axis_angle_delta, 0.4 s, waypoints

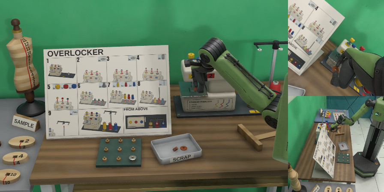R 549 -363 173, -1 0 -100, 70 -72 0, 10, tips 17 29 107, 18 63 109, 7 45 64, -10 42 58. Base. Camera -72 757 856, 54 -69 -48, -80 -60 -3

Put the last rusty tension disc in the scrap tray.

position: 0.6 11.0 -6.2; rotation: 0.01 -0.01 1.00 25.3; gripper: 0.0; thumb: 0.0 0.3 -0.2; index: 0.1 -0.5 -0.3; middle: 0.0 0.0 0.0; ring: 0.0 -0.1 0.1
base: 0.0 0.0 0.0
